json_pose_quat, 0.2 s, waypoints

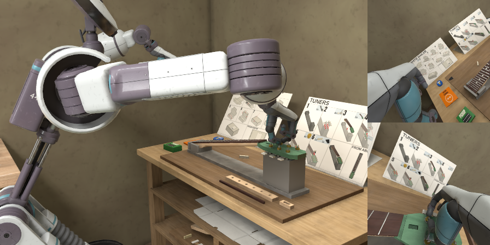R 756 -165 169, -1 1 -100, 99 -12 -1, 0, tips 20 43 134, 31 69 136, 9 55 79. L 562 516 352, 0 0 -100, -100 0 0, 42, tips 22 -16 147, 21 -101 148, 9 -55 93. Base. Camera -18 -1274 566, 33 92 -23, 94 -35 -4
{"right": {"position": [0.756, -0.165, 0.169], "rotation": [0.006, -0.748, -0.664, 0.002], "gripper": 0.000, "thumb": [0.020, 0.043, 0.134], "index": [0.031, 0.069, 0.136], "middle": [0.009, 0.055, 0.079]}, "left": {"position": [0.562, 0.516, 0.352], "rotation": [0.001, -0.708, 0.707, -0.002], "gripper": 0.042, "thumb": [0.022, -0.016, 0.147], "index": [0.021, -0.101, 0.148], "middle": [0.009, -0.055, 0.093]}, "base": [0.000, 0.000, 0.000]}

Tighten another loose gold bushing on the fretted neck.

{"right": {"position": [0.755, -0.163, 0.169], "rotation": [0.000, -0.751, -0.660, 0.003], "thumb": [0.019, 0.043, 0.134], "index": [0.029, 0.070, 0.136], "middle": [0.009, 0.055, 0.080]}, "left": {"position": [0.562, 0.517, 0.351], "thumb": [0.021, -0.016, 0.147], "middle": [0.009, -0.055, 0.092]}, "base": [0.000, 0.000, 0.001]}
